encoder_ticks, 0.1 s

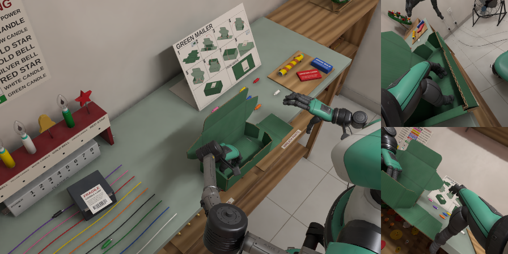R joints -35 9 49 131 100 -41 -59, 356 -410 94, 69 13 -71, 71 6 70, 96, tips 15 -33 109, 21 127 109, 4 128 111, -12 128 107, -30 123 86. L joints 98 6 -112 68 -47 46 118, 487 -127 17, 1 0 -100, 22 97 0, 57, tips 15 -11 124, 24 -83 125, 6 -82 125, -10 -40 67, -21 -39 59. Torso joints 220. Base. Camera 221 587 1142, 33 -55 -76, -86 -51 0
1653,2148,2606,3541,3187,1584,1379,96,15,-33,109,21,127,109,4,128,111,-12,128,107,-30,123,86,3166,2116,772,2817,1512,2569,3388,57,15,-11,124,24,-83,125,6,-82,125,-10,-40,67,-21,-39,59,220,0,0,2048

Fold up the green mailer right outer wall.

1639,2142,2604,3548,3199,1603,1333,96,15,-33,109,21,128,109,4,128,111,-12,127,108,-30,123,86,3152,2108,768,2800,1509,2570,3377,57,13,-13,124,24,-86,125,6,-83,126,-10,-40,67,-21,-39,59,219,0,0,2048
